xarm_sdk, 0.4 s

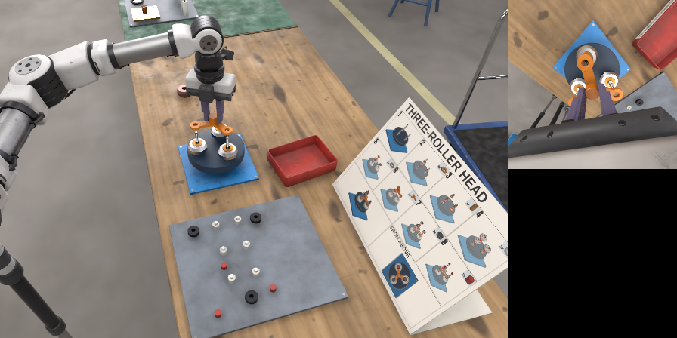R 621 451 162, 0 0 -100, 97 -25 0, 23. Base. Camera 706 -386 842, 2 69 -72, 100 -2 1
arm.set_servo_cartesian([621.5, 451.0, 162.1, 179.9, 0.0, 75.7])
arm.set_gripper_position(181)
base.move(0.0, 0.0, 0.0)

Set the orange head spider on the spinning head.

arm.set_servo_cartesian([620.7, 451.0, 133.7, 179.8, 0.0, 75.7])
arm.set_gripper_position(91)
base.move(0.0, -0.1, 0.0)
